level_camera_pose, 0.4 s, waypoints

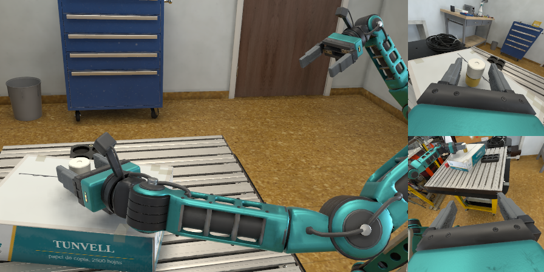R 326 305 1082, -74 44 -51, -55 5 83, 94. L -199 396 646, -68 15 72, 73 0 68, 62. Camera 527, 3 44 90, 100 -6 0
R582576521426544449445505583094 L450599411432515572573500568062

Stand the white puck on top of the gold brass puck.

L454592407
